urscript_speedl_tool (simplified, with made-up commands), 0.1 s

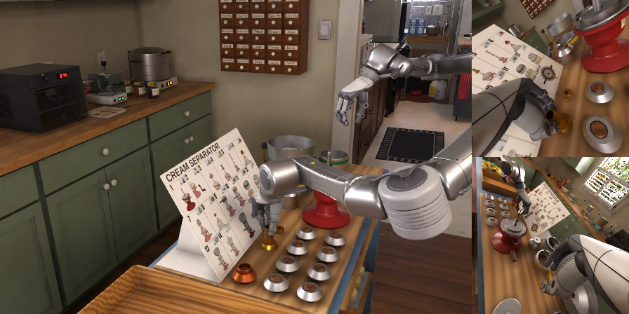R 385 412 1413, 0 100 0, -97 0 -26, 30, tips 15 28 134, 26 74 135, 7 74 136, -11 43 71. L 77 609 1038, 0 100 -1, 26 -1 -97, 17, tips 16 -33 133, 25 -67 135, 7 -66 135, -11 -44 70. Base. Camera 679, -1 35 93, 100 2 0

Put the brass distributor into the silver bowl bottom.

right: speedl(in_tool([0.000, 0.000, 0.000, 0.00, 0.00, 0.00]), a=5)
right: rq_move(181)
right: set_thumb([0.000, 0.000, 0.000])
right: set_index([0.000, 0.000, 0.000])
right: set_middle([0.000, 0.000, 0.000])
right: set_ring([0.000, 0.000, 0.000])
left: speedl(in_tool([0.000, 0.000, 0.000, 0.00, 0.00, 0.00]), a=5)
left: rq_move(252)
left: set_thumb([0.002, -0.025, -0.014])
left: set_index([-0.003, 0.016, -0.004])
left: set_middle([-0.001, 0.010, -0.009])
left: set_ring([0.000, 0.001, -0.015])
set_base([0.000, 0.000, 0.00])
